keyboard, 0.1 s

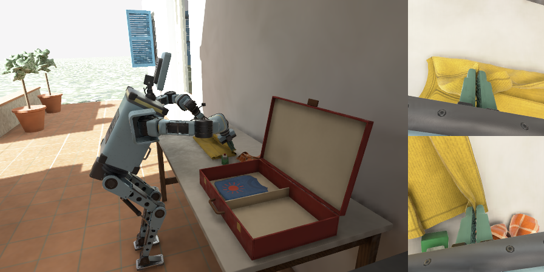R 170 625 1627, 39 91 12, 86 -41 30, 4. L 9 543 1944, 59 78 19, 30 0 -95, 4. Base. Camera 1480, -1 31 95, 100 3 0

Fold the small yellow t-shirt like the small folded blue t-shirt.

R> a2 f1 l1 x4 L> a9 f6 s3 z2
